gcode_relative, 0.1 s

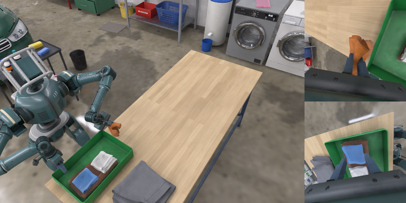R 408 -197 202, 26 0 -96, -96 0 -26, 51. L 414 200 219, 0 57 -82, -1 -82 -57, 12. Base. Camera 1259 -382 1350, -46 56 -69, 80 60 -4

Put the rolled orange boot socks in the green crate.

T2 G91 G1 X0.0 Y0.0 Z0.0 A0.0 B0.0 C0.0 S6.1
M100 (base) 0.0 -5.1 0.1
